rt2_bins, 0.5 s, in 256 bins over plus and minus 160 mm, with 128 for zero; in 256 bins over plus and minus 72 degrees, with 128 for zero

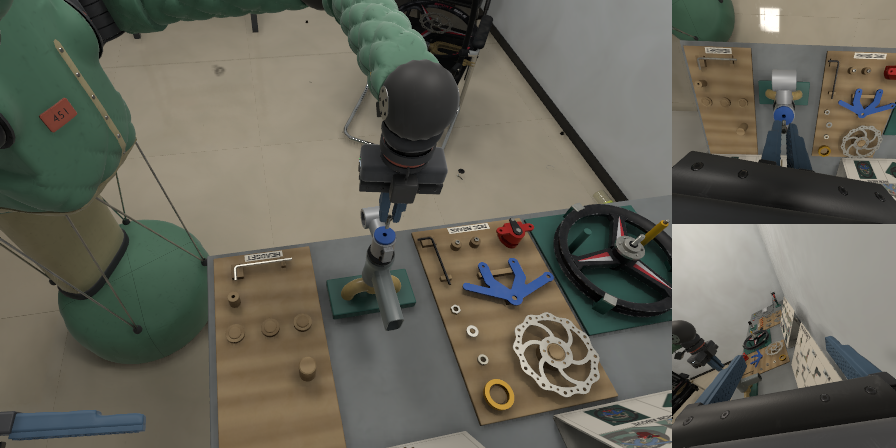R 699 -599 448, 91 33 -23, 30 -94 -16, 110. L 831 -161 267, 0 0 -100, 97 23 0, 9. Base. Camera 816 -568 772, -10 58 -81, 97 23 5

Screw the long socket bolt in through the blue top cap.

0 128 128 128 128 128 128 0 128 128 125 128 128 128 255 128 128 128
